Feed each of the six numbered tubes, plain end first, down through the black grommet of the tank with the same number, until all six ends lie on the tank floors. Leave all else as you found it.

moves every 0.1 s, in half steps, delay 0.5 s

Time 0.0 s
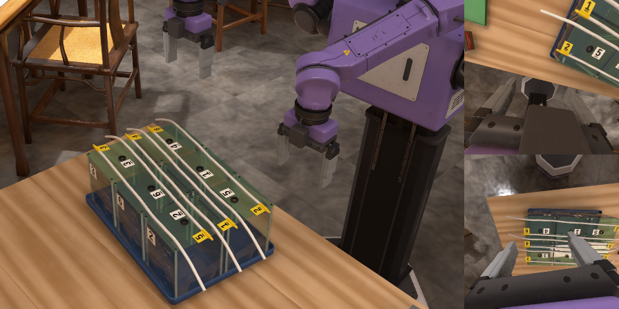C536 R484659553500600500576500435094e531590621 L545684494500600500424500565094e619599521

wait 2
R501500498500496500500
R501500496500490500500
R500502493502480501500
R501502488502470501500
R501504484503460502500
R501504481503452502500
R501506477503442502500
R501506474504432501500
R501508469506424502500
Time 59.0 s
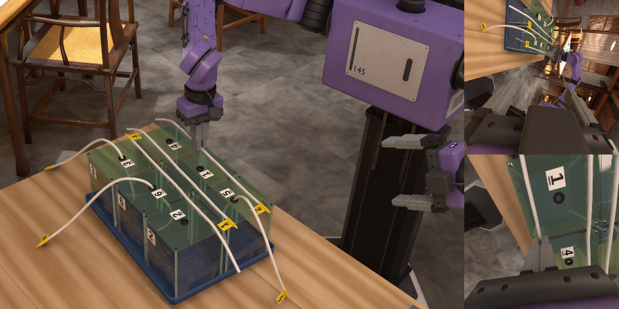C536 R491704541500600500417500445005e492637624 L576653458435544561473411536094e667624487

R502338494479500513500
R502324487473502515500
R504320469464502514500
R506320448456502511500
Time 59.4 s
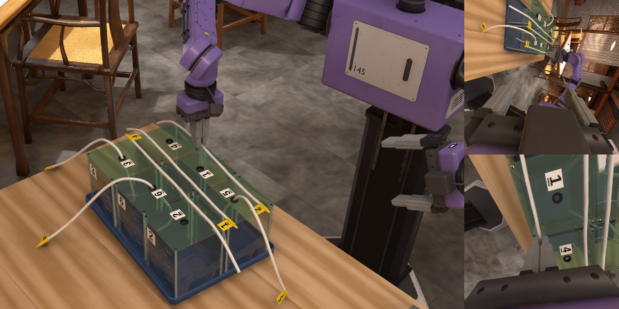C536 R491700541499600500417499445005e493636625 L576653458435544561473411536094e667624487

R507332422447504503500
R509350400442504497500
R510380374437506486500
R510410353435504478500
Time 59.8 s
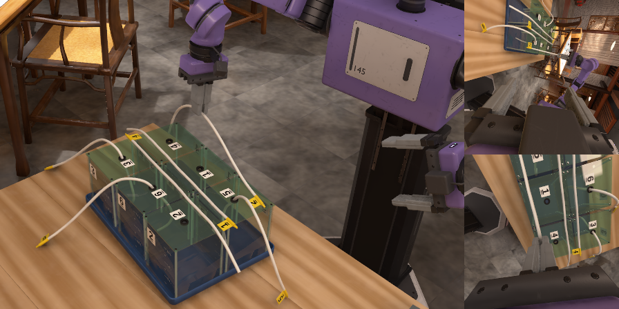C536 R491680540494599491417490445005e494629629 L576653458435544561473411536094e667624487

R510444331435502471500
R512468318436500466500
R513488313440500467500
R513498320446500469500
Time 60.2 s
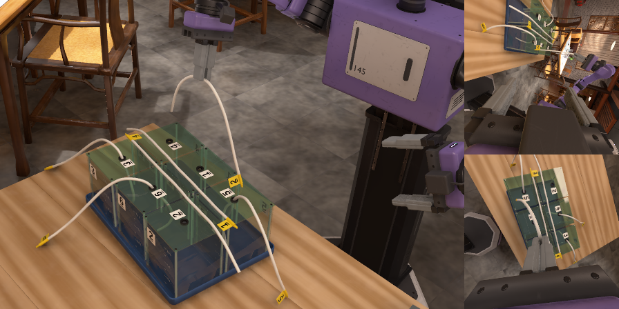C536 R492651528490593464416473453005e497623630 L576653458435544561473411536094e667624487

R510508338455500474500
R510518357461500479500
R509530383471500485500
R506538405478500490500
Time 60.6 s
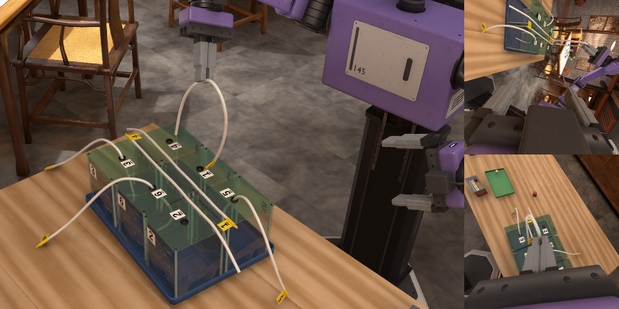C536 R494641503502577436412472462005e497626619 L576653458435544561473411536094e667624487

R504540430
R502540453
R501532474497502498500
R501524488
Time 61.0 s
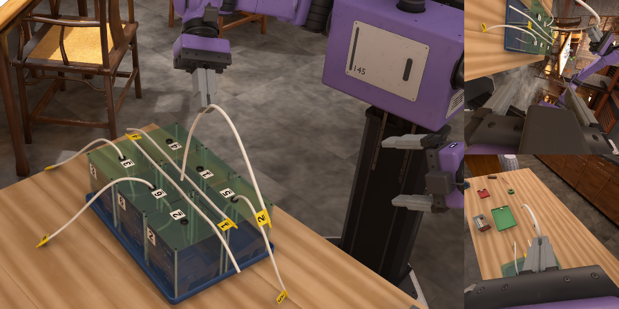C536 R496642479512560421408476468005e499634604 L576653458435544561473411536094e667624487

hold
hold
R500504500
hold
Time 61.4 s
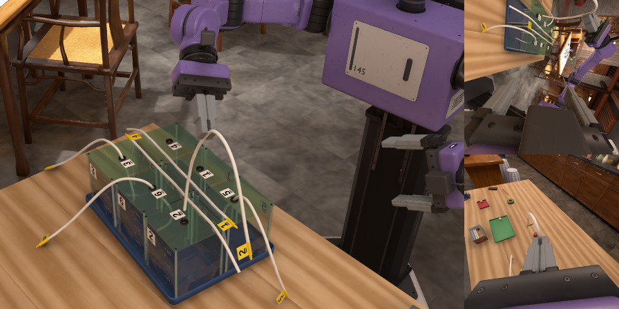C536 R497647468514553417408477469005e502640595 L576653458435544561473411536094e667624487

hold
hold
hold
hold
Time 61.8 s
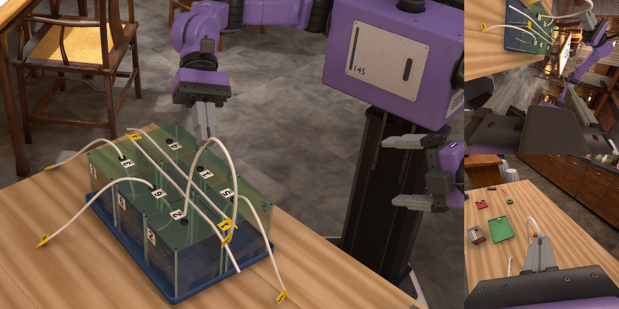C536 R497650467514553416407478470005e502641594 L576653458435544561473411536094e667624487

hold
hold
hold
hold
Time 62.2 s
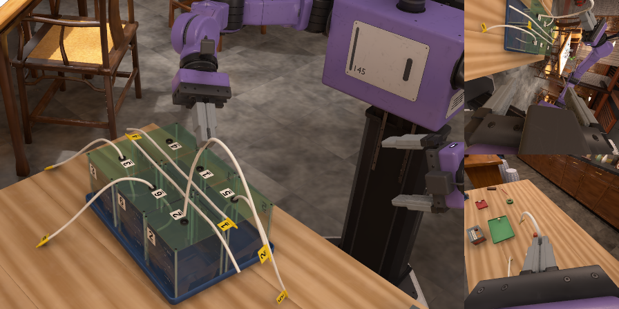C536 R497650467514553416407478470005e502642594 L576653458435544561473411536094e667624487

hold
hold
hold
hold
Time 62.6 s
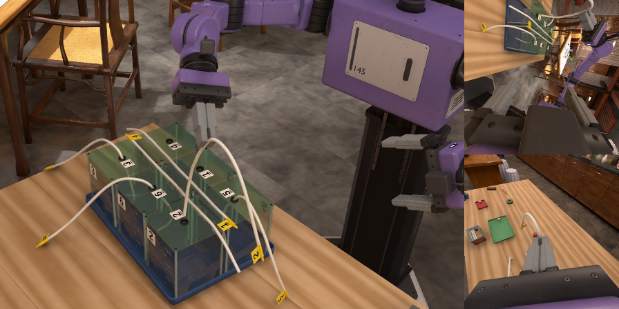C536 R497650467514553416407478470005e502642594 L576653458435544561473411536094e667624487

hold
hold
hold
hold
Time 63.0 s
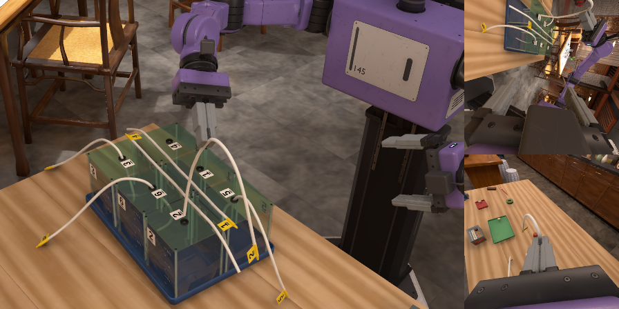C536 R497650467514553416407478470005e502642594 L576653458435544561473411536094e667624487

hold
hold
hold
hold
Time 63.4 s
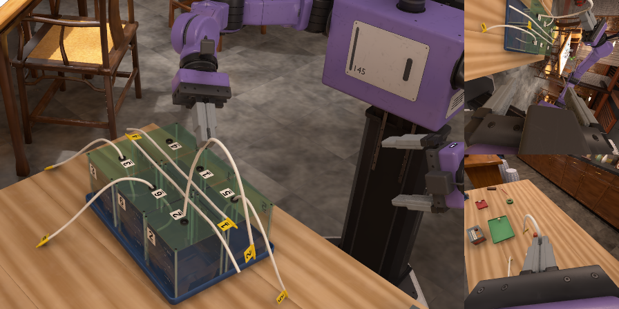C536 R497650467514553416407478470005e502642594 L576653458435544561473411536094e667624487

hold
hold
hold
hold
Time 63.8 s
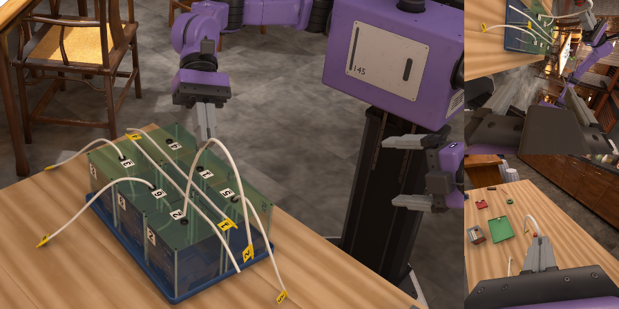C536 R497650467514553416407478470005e502642594 L576653458435544561473411536094e667624487

hold
hold
hold
hold
